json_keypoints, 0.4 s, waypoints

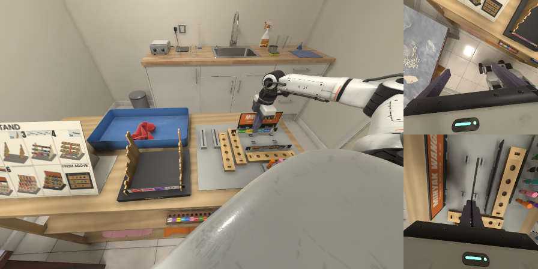R 376 -574 88, 0 -1 -100, -83 55 -1, 3. L 380 330 324, 0 0 -100, 0 -100 0, 128. Base. Head -37 45. Camera 135 -49 562, 56 -43 -71, -60 -80 0
{"right": {"points": [375.4, -572.6, 208.1, 385.5, -580.2, 88.3, 366.3, -567.5, 88.0]}, "left": {"points": [380.1, 329.8, 443.8, 380.1, 255.7, 323.8, 379.9, 403.7, 323.8]}, "base": [0.0, 0.0, 0.000], "head": [-0.647, 0.786]}

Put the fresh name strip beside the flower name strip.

{"right": {"points": [394.5, -435.9, 257.2, 403.1, -441.0, 137.2, 386.3, -430.1, 137.2]}, "left": {"points": [380.0, 329.8, 443.9, 380.1, 255.7, 323.9, 379.9, 403.7, 323.8]}, "base": [-0.2, -0.1, 0.000]}
